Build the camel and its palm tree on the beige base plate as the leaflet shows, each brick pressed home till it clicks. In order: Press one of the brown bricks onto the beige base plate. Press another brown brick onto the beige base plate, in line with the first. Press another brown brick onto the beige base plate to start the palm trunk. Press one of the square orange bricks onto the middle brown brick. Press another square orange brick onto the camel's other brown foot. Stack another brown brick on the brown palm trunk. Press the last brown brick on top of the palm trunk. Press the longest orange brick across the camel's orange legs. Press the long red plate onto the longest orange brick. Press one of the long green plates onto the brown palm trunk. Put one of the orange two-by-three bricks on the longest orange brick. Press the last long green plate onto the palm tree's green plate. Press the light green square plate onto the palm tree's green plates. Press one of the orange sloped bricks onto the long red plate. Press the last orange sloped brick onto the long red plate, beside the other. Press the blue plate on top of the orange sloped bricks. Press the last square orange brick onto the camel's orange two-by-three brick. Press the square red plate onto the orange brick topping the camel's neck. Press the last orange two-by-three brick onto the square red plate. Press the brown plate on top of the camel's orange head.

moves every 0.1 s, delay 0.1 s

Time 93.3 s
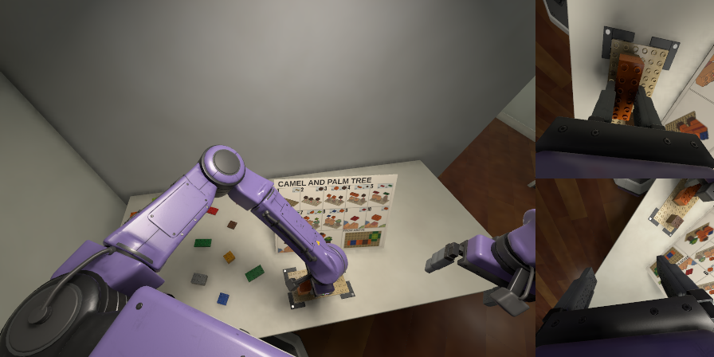C550 R602618279500600500419500558094e634564201 L539684293500600501482499598031e477582323

L499508500499499501500
L499504500
L499503500
hold
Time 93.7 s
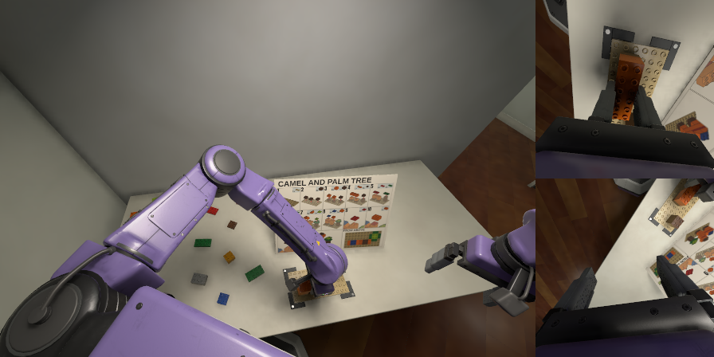C550 R602619279500600500419500558094e633564201 L539684292500600501482499598030e477581323

hold
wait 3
L499503500499500501518
hold
hold
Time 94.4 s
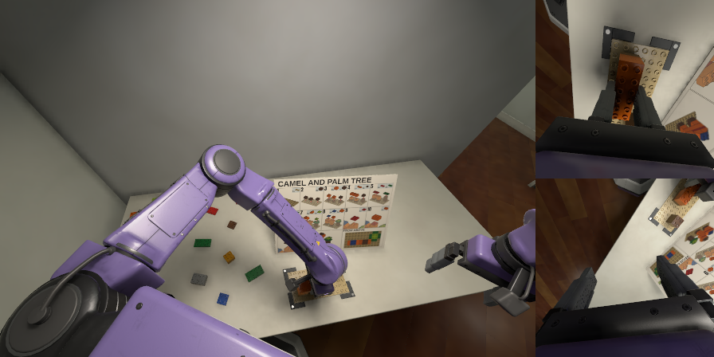C550 R602618279500600500419500558094e633564201 L539684292500600501482500598048e477582323

hold
L500494500e496500502
L500483500
L496473503
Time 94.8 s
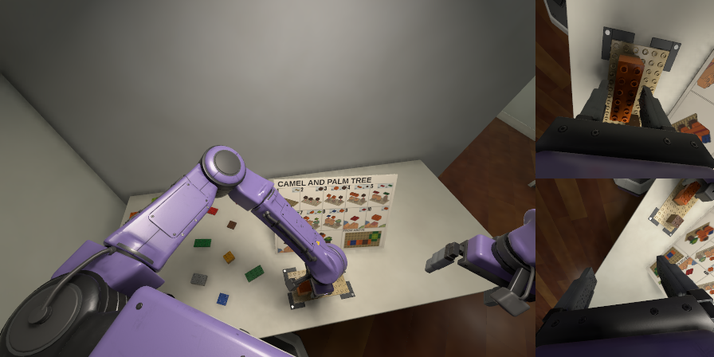C550 R602618279500600500419500558094e633564201 L539684292500600500482500598048e476581323

L489467509500501500500
L477471518500503500500e470476511
L463481529500505500500e454484514
L452492537500507500500e444491514
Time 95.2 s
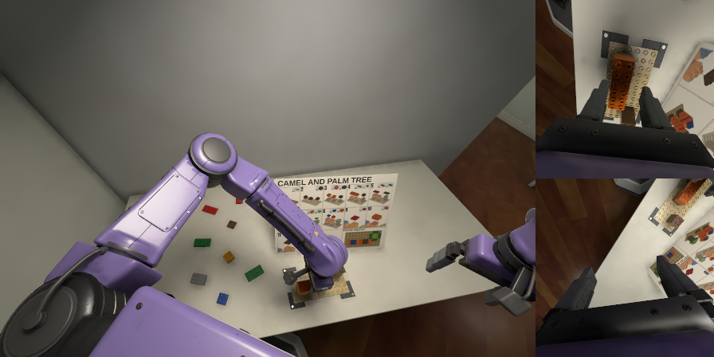C550 R602618279500600500419500558094e633564201 L534673296500600500484500599048e468573327

L446500541500507500500e440494511
L445503541500508501500e440496507
L446504541500508501500e439496503
L446505541500508501500e440498499
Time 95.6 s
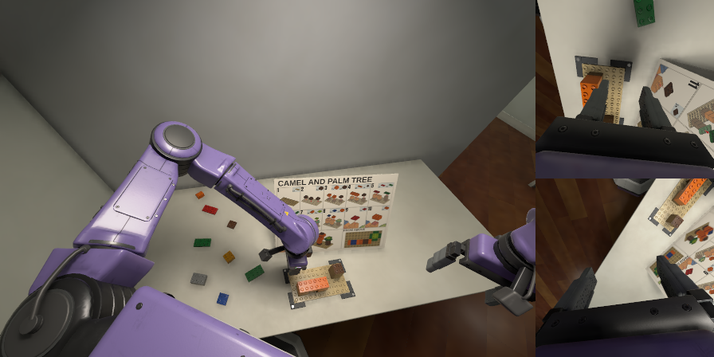C550 R602618279500600500419500558094e633564201 L518672309500600500492500600048e448571329

L446506541500508501500e442500495
L446506542500507500500e444501491
L445507542500507500500e447501488
L446507542500507500500e448503485
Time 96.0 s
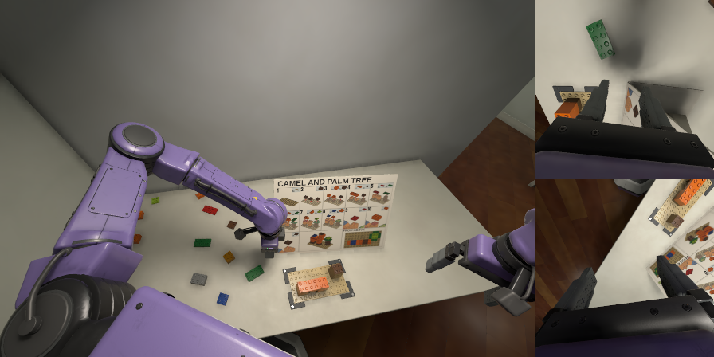C550 R602618279500600500419500558094e633564201 L500674322500600500501500600048e429572327

L446507541501508501500e452505483
L446509541501508501500
L446508541501508501500
L446509542500507500500
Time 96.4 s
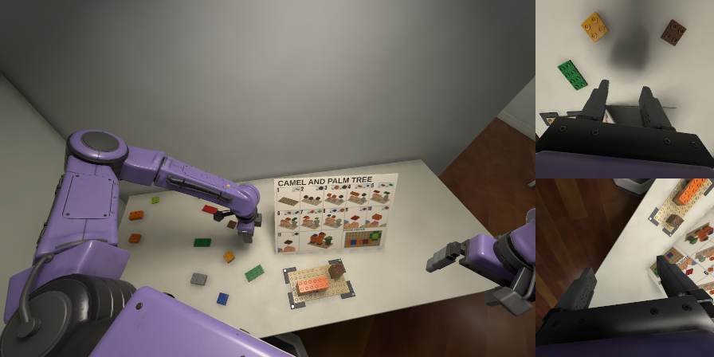C550 R602617279500600500419500558094e633564201 L482676336500600500510500599048e414573321

L446509542500508500500
L446510542500508500500e475508485
L446511541500508501500e480509487
L446512541500507501500
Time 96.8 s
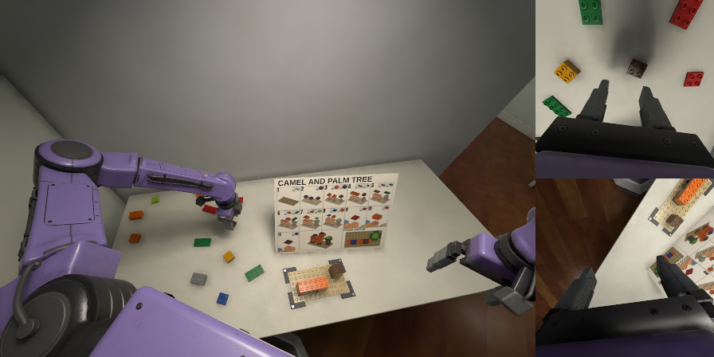C550 R602617279500600500419500558094e633564201 L464680350501600500519500598048e405575316

L447513541501507500500
L450513538501507500500
L456513533501507500500
L467513525
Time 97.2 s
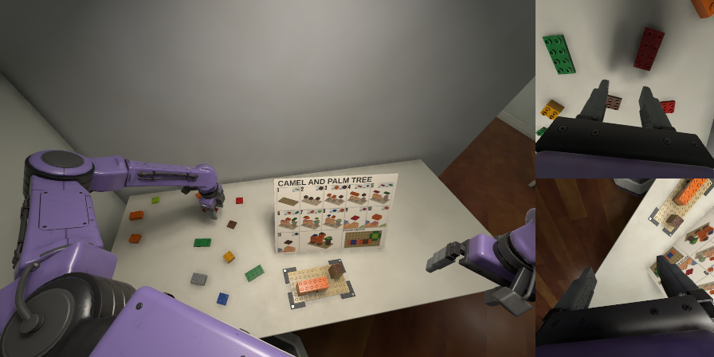C550 R602618279500600500419500558094e633564201 L447684363500600500527500596048e402578314

L479514517
L489513509500501500500
hold
hold
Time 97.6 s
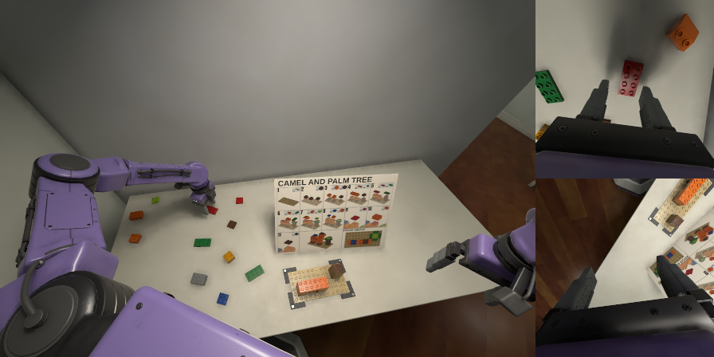C550 R602618279500600500419500558094e633564201 L440689368500600500530500595048e404580315

hold
hold
L499499504501501500500
L499500507
L499507507
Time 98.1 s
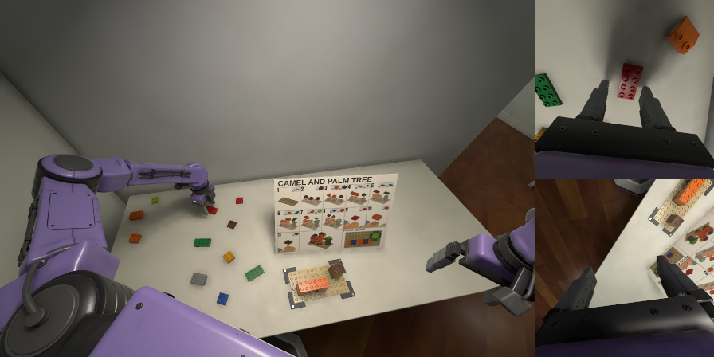C550 R602618279500600500419500558094e633564201 L439689369500600500531500595048e404580315

L500516504500501500500
L499520501e508513505
L499518500
L500511500
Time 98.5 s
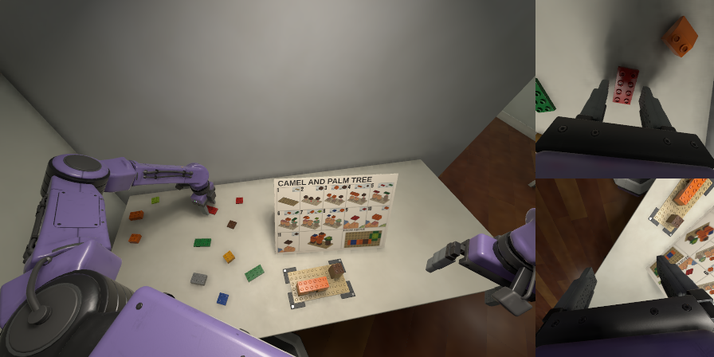C550 R602617279500600500419500558094e633564201 L439693370500600500532500595048e407583317

hold
hold
hold
L500500499500500500460
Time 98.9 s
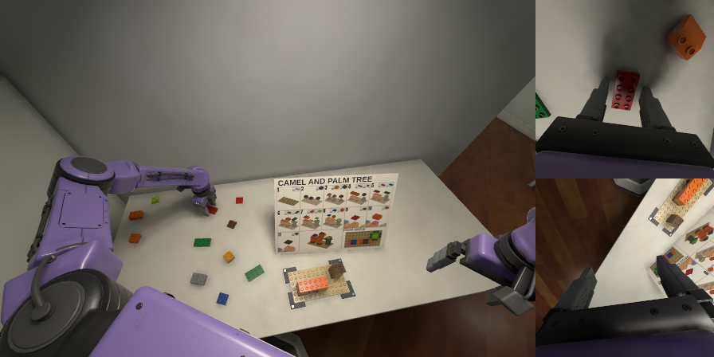C550 R602617279500600500419500558094e633564201 L439695370500600500532500595048e407584317

L500500500500500500460
L500500500500500500460
L500500500500500500490
L501498499500500500490
L504492496500499500490
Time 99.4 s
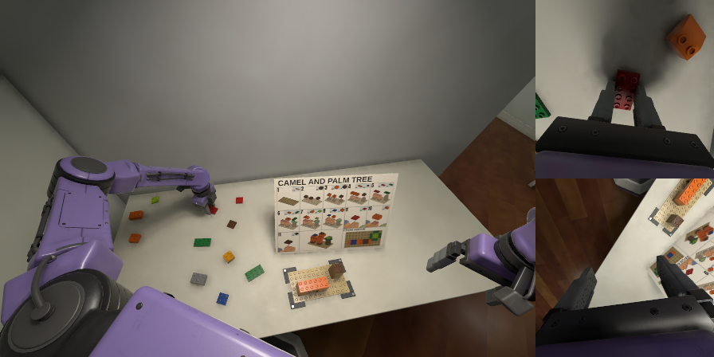C550 R602617279500600500419500558094e633564201 L439695370500600500532500595031e407584317

L510485491
L522481482500497500500
L533481472500495500500
L544482464500493500500e499488500
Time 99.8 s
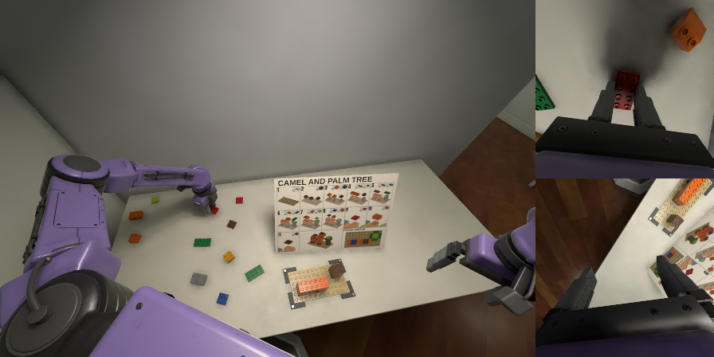C550 R602617279500600500419500558094e633564201 L442692368500600500531499595031e406581316

L549484459499492500500e502489502
L552485457499492500500e508491506
L553486456499492500500e512491509
L553487456500492500500e518492511
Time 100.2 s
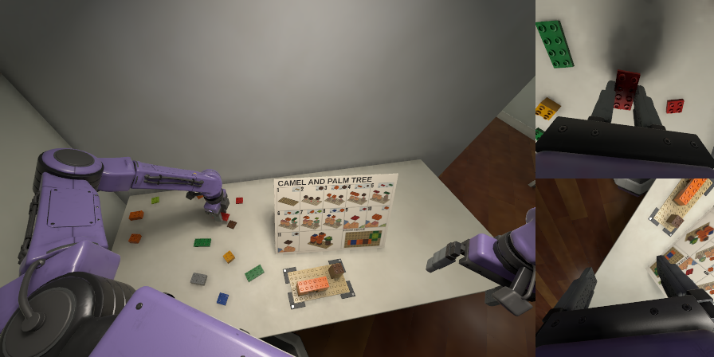C550 R602618279500600500419500558094e633564201 L459686354500600500521499598031e407577317

L553487455500492500500e522493513
L553488456500492500500e527493515
L553489455499492500500e531493516
L553489456499492500500e538494517
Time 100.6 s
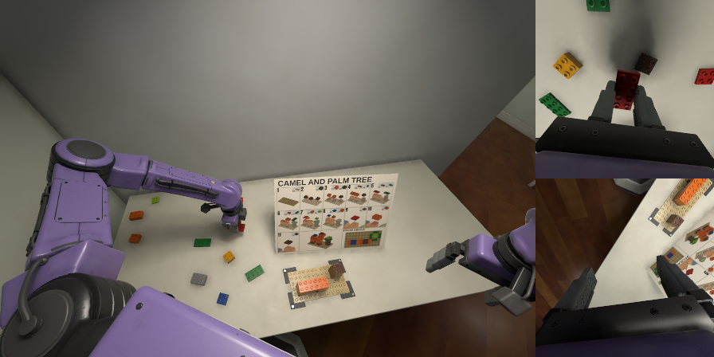C550 R602618279500600500419500558094e633564201 L477682339500600501512499599031e415574322

L554490455499492499500e540496516
L554490456500492499500e544496515
L554491455500492499500e548499513
L554491455500492500500e555499511
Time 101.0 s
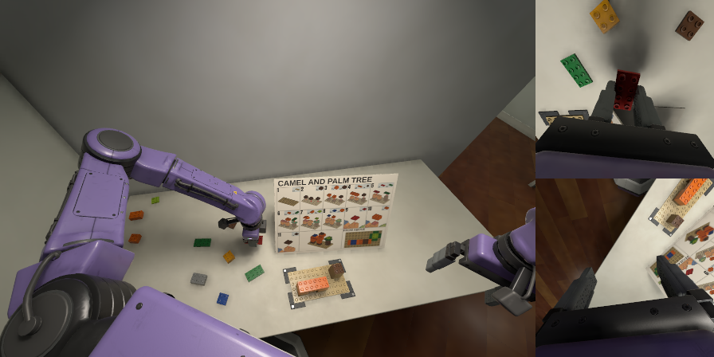C550 R602618279500600500419500558094e633564201 L495678325500600500503500600031e430573327

L554492455499492500500e558500508
L554492455499492500500e558499505
L554493455499492499500e559500501
L553495455500492499500e561504496
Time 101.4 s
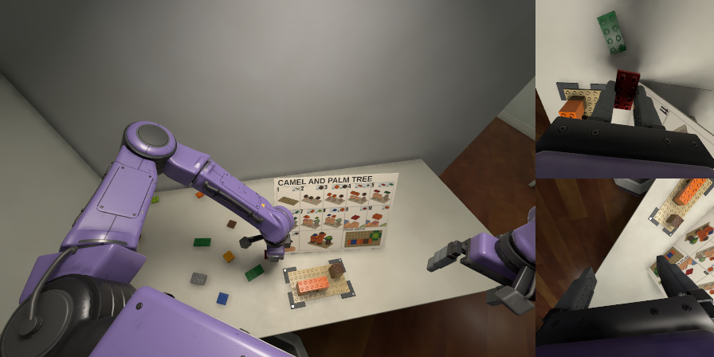C550 R602617279500600500419500558094e633563201 L512675310499600500494500600031e449572329

L552496456500492499500e560504492
L547498460500493499500e555507489
L541500466500494499500e545508489
L528506477500496500500
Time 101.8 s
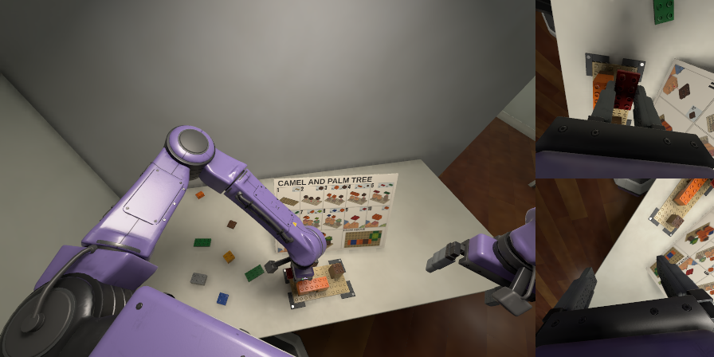C550 R602618279500600500419500558094e633564201 L529675296500600500485500599031e468574327

L516511486
L506510494
hold
hold
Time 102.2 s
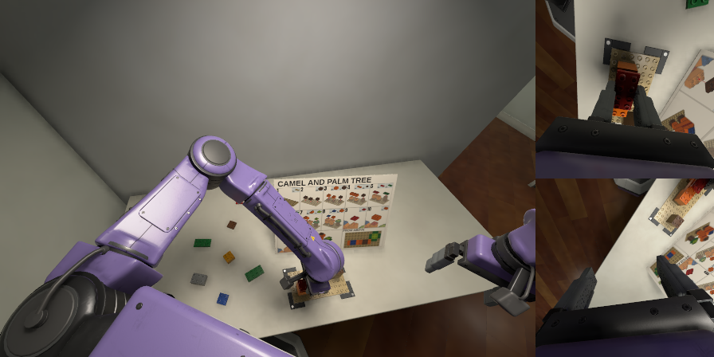C550 R602618279500600500419500558094e633564201 L535678291499600500482500598031e473578325

hold
L500501500
L501503500
L501505501
L501507501
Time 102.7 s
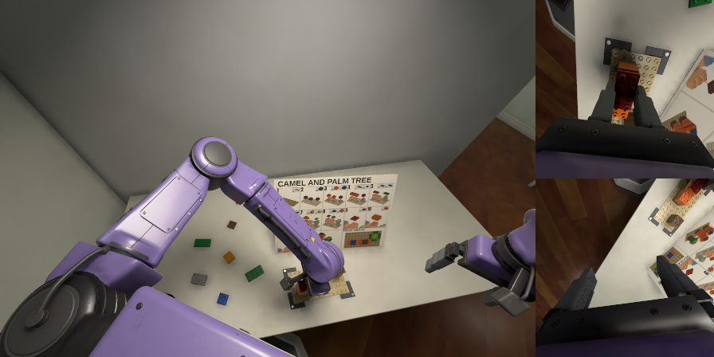C550 R602618279500600500419500558094e633564201 L535679291500600500483500598031e473578325

L500511501
L500515500
L500516500
L500513500
